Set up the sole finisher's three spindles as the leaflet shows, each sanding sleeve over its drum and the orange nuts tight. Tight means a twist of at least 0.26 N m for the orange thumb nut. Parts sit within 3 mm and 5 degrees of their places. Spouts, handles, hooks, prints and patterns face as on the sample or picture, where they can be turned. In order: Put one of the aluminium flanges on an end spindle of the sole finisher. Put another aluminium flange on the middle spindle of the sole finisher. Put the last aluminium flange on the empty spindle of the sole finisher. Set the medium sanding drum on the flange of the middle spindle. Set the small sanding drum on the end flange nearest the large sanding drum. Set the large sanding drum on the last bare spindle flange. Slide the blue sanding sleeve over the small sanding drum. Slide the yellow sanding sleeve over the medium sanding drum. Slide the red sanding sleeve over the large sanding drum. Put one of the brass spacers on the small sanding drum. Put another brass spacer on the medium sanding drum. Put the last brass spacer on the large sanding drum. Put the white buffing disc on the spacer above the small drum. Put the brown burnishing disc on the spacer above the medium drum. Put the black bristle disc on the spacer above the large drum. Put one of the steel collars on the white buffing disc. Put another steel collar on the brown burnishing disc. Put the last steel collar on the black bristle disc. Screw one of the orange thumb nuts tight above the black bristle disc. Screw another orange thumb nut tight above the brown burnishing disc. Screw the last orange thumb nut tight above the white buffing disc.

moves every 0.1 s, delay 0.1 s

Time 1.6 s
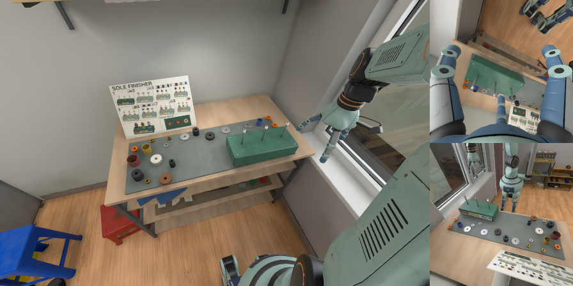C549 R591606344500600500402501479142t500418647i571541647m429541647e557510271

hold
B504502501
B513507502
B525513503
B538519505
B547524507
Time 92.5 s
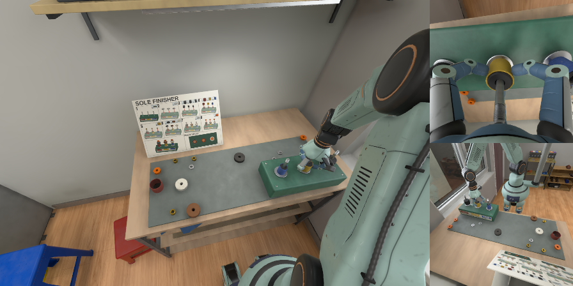C549 R599653349500600500408500540042t500468632i525513631m476513631e570526298

Rt500497504i506504505m494505506
Rt500500502i503503504
Ri501502501m499501501
R500499500
R500491500
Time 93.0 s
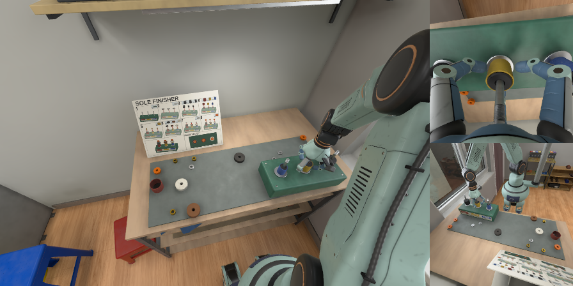C549 R599653349500600500408500540054t500465636i530517636m470517636e570526298

R500481501
R500470500
R498462500t500498503i504502506m496503506
R491457499t500495506
R481456499t500495505m496502505
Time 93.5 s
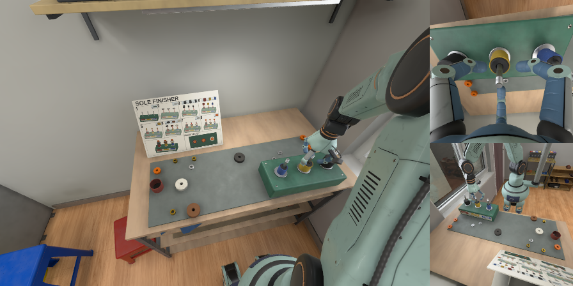C549 R597636349500600500408500540060t500463639i533519641m467519640e565519288

R467469498500499500500i501501501
R454483497
R448493496
R447498495
R446501495
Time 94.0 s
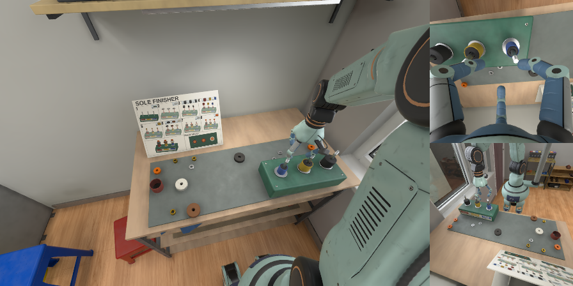C549 R576626347501600500408501539064t500460642i534520642m465520642e557514280

R446503496
R447504496
R448506496499499501500
R447509496
R447511496
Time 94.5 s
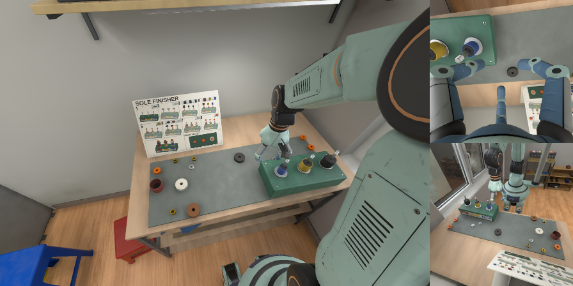C549 R547628345501600500408501539064t500460642i534520642m465520642e549512276

R448511496
R448511496
R448511496
R447511496500499501500
R448511496
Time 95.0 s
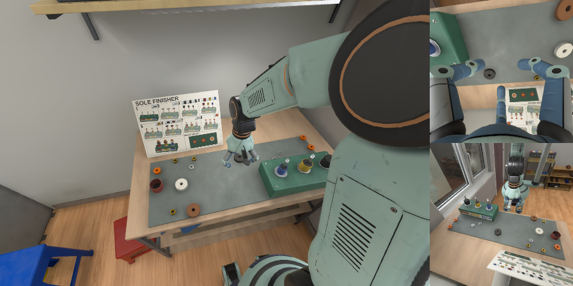C549 R519634342501600500408501538064t500460642i534520642m465520642e541514280

R448511496
R447512496
R448511497
R447511497
R448511496
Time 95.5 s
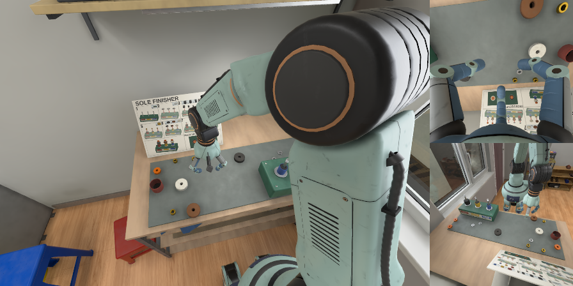C549 R490640340501600500407501538064t500460642i534520642m465520642e529519286

R448511496500499501500
R447511496
R447511496
R447511496
R447511496
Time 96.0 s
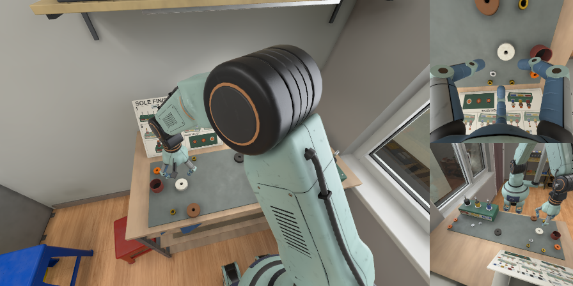C549 R462646337501600500407501537064t500460642i534520642m465520642e513528290

R448512496
R450515497
R454520497501499501500
R469526497
R485529499
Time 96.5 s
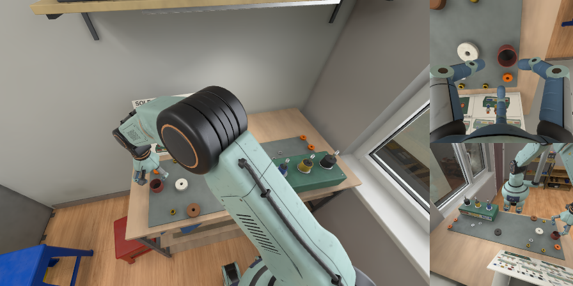C549 R435654335501600500407501536064t500460642i534520642m465520642e496543293

R495525500
R500518500
R501510500
R501503501500500500500
hold
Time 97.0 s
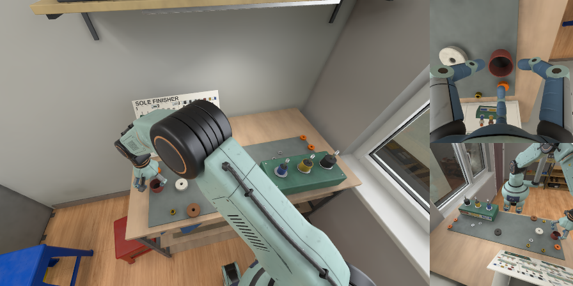C549 R433664335500600500407500536064t500460642i534520642m465520642e491550295

hold
hold
R500506500500498500500
R500512501500497500500
R500517501
R500518500t500502498i498499497m502499497
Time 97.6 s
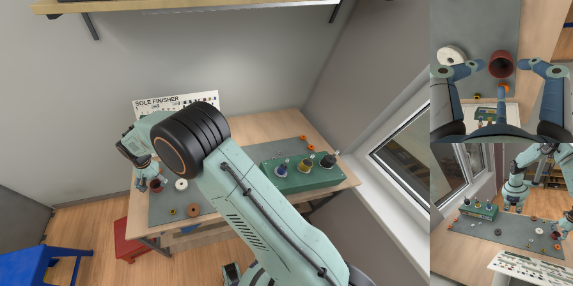C549 R433667335500600500406500534064t500460642i534520642m465520642e490552296

R500516500t500503499i497498499m504498499
R500512500t500506498i493496498m507496498
R500506500t500501500i499499500m501500500
Rt500502500i497498499m503499499
Rt500503499i495497498m505497498
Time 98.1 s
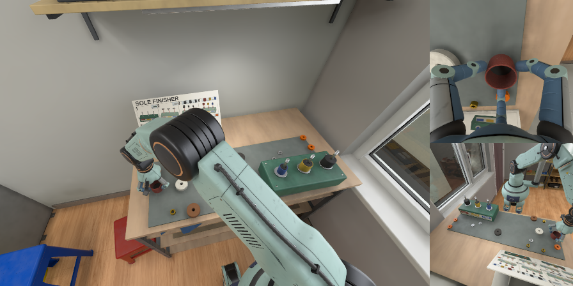C549 R433674336500600500406500534054t500465640i530517640m470517640e488556297

Rt500501497i499499494m501499494
Rt500502494i501501497
Rt500500499i502501501m497502501
Rt500502500i498499502m501500503
Rt500505500i492495497m507496499
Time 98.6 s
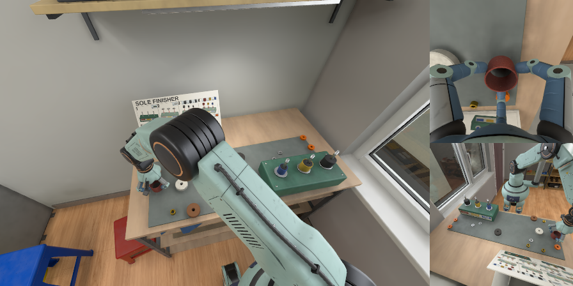C549 R433674336500600500406500534052t500466636i530518636m471517635e488556297

Rt500506497m509495496
hold
Rm506497497
Rm505497498
hold
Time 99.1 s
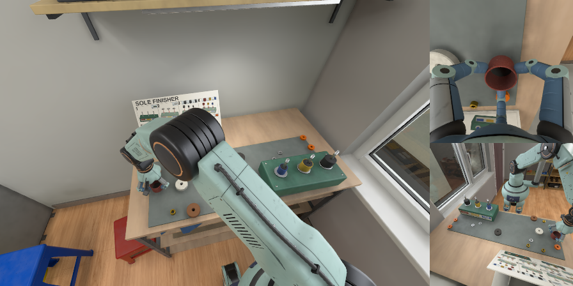C549 R433674336500600500406500534049t500467636i528516636m473516636e488556297

hold
R500491500
R502481500
R510473501
R520469502
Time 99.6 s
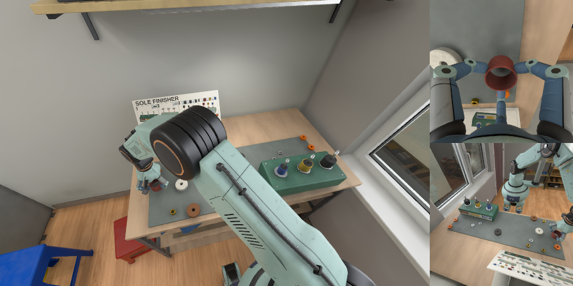C549 R433670335500600500406500534049t500467636i528516636m473515636e490554296

R534471503
R545476504
R550480505
R550483504
R551484505
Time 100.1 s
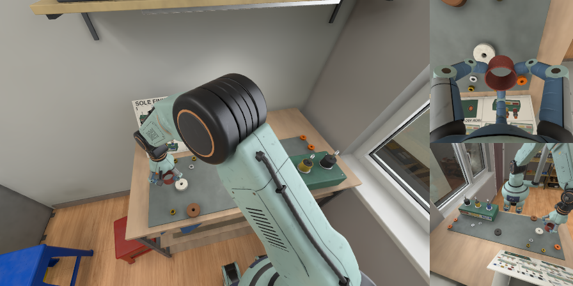C549 R452656337500600500406499534049t500467636i528516636m473515636e504538294

R552484505
R552484505
R551484504
R551484505
R550484505
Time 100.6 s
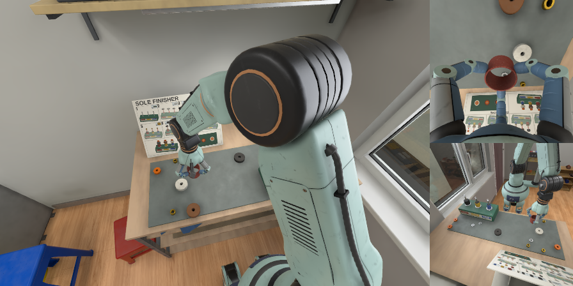C549 R480647340499600500406499534049t500467636i528516636m473515636e521525291

R550484505
R551483505
R550484504t500505498i495496498
R550484504
R551484505
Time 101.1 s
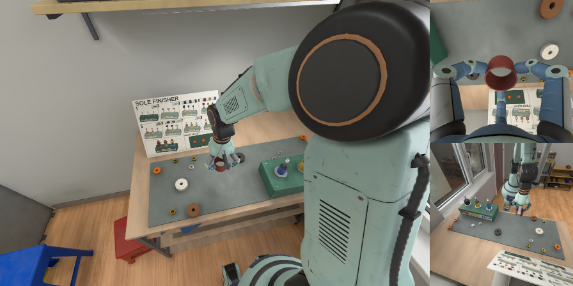C549 R508638343500600500406499534049t500467636i528516636m473515636e536517284

R551484505
R551484505
R551484505
R550484505
R551484505500499500500
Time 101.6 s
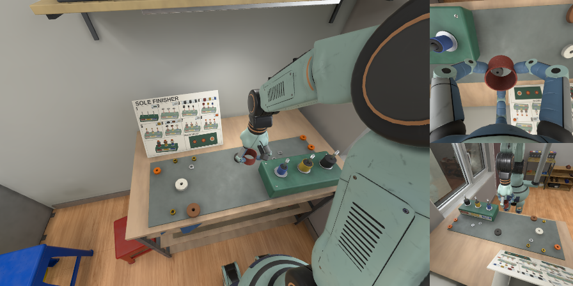C549 R536629345500600500406500534049t500467636i528516636m473516636e546513278

R552484506
R551484506500500499500
R551484505
R551486505
R552488506
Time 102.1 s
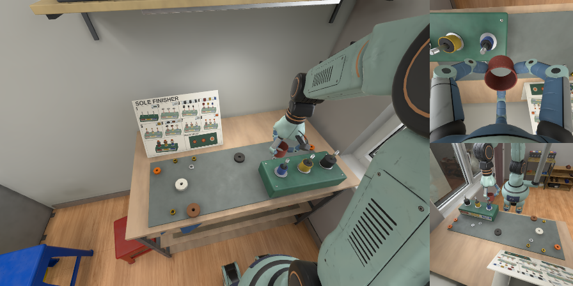C549 R564621348499600500406499533049t500467636i528516636m473516636e552512275

R553491506
R554495505
R553498505
R553499505
R553500506
